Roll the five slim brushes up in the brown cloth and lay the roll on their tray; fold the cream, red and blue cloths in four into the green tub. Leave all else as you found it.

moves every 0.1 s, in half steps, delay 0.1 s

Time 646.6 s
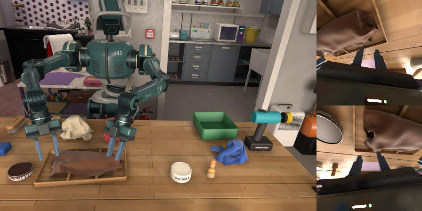C526 R409634406526588459584500554042e358581494 L463634411479590463587500451031e505588500

R511512491497532499500 L488514492498468501500
R510512493497528497500 L489512494496470502500
R508512494497526499500 L490510493496474502500
R508512494497524499504 L489510494498476501500
R508510494497518499500 L491510495498480501500
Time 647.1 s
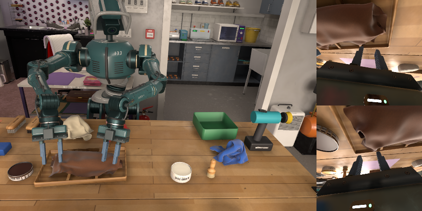C526 R412638404514586451596500528042e364581493 L459638409490589456597500478034e501590499

R505506496499514498500 L495508498498484501500
R504502498500508500500
hold
hold
hold
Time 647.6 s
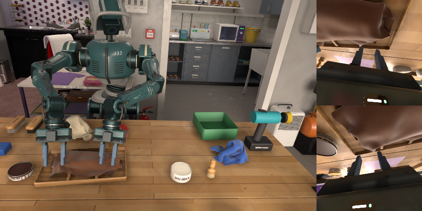C526 R413639403509586449598500517046e367582493 L458639408495589454599500489034e498590499

hold
R502508495 L500508496
R503518492 L499518492502498499500
R505526491 L498524490
R501524493 L499524492
R501522497 L500522496
